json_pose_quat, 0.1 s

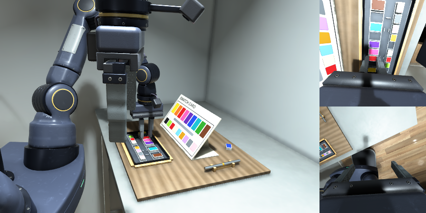R 341 -200 287, 0 0 -100, 0 -100 0, 110. L 352 267 41, 0 0 -100, -94 -33 0, 21. Base. Camera 385 -518 406, 2 95 -31, 100 -1 4
{"right": {"position": [0.341, -0.200, 0.287], "rotation": [0.000, 1.000, 0.000, -0.001], "gripper": 0.110}, "left": {"position": [0.352, 0.267, 0.041], "rotation": [0.002, 0.817, -0.577, 0.000], "gripper": 0.021}, "base": [0.000, 0.000, 0.000]}

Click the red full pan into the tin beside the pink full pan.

{"right": {"position": [0.341, -0.200, 0.288]}, "left": {"position": [0.356, 0.268, 0.056], "rotation": [0.002, 0.817, -0.577, -0.001], "gripper": 0.027}}
